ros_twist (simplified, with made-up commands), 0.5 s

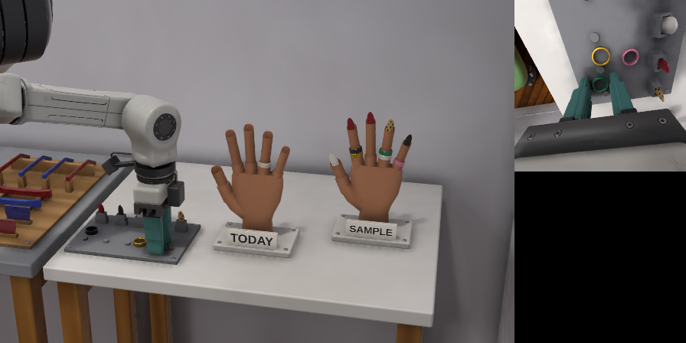R 814 48 15, 0 0 -100, 100 8 0, 30. Base. Camera -385 -508 711, 88 27 -39, 30 -95 0

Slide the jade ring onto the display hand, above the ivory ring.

twist: {linear: {x: 0.000, y: 0.000, z: 0.000}, angular: {x: 0.00, y: 0.00, z: 0.00}}
gripper: {position: 0.015}
cmd_vel: {linear: {x: 0.000, y: 0.000}, angular: {z: 0.000}}
